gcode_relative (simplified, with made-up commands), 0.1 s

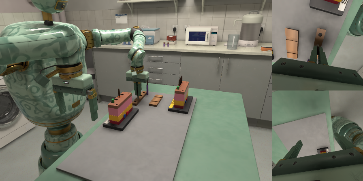R 411 -272 187, 0 0 -100, -100 0 0, 110. L 413 198 56, 0 1 -100, -100 0 0, 6. Base. Camera 781 -664 468, -37 84 -39, 92 39 -3

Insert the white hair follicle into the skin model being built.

T1 G91 G1 X0.0 Y0.0 Z0.0 A0.0 B0.0 C0.0 S110.0
T2 G91 G1 X0.4 Y0.0 Z6.5 A0.0 B0.0 C0.0 S0.0
